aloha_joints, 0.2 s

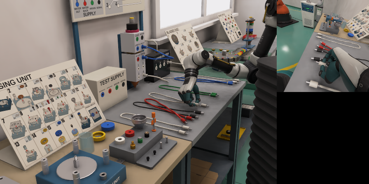R joints 7 13 111 49 -88 -13, 419 -153 22, -22 34 -91, 83 55 0, 1, tips 17 35 106, 18 58 109, 7 44 65, -9 41 58, -21 40 53. Torso joints 334. Base. Camera 904 1006 548, -18 -92 -34, -98 20 -4
[0.124, 0.221, 1.941, 0.851, -1.544, -0.228, 0.01, 0.017, 0.035, 0.106, 0.018, 0.058, 0.109, 0.007, 0.044, 0.065, -0.009, 0.041, 0.058, -0.021, 0.040, 0.053, 0.334, 0.000, 0.000, 0.000]

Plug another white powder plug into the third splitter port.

[0.118, 0.263, 2.077, 0.795, -1.610, -0.011, 0.00, 0.021, 0.058, 0.091, 0.024, 0.034, 0.091, 0.007, 0.045, 0.063, -0.010, 0.042, 0.056, -0.021, 0.041, 0.052, 0.335, 0.000, 0.000, 0.000]
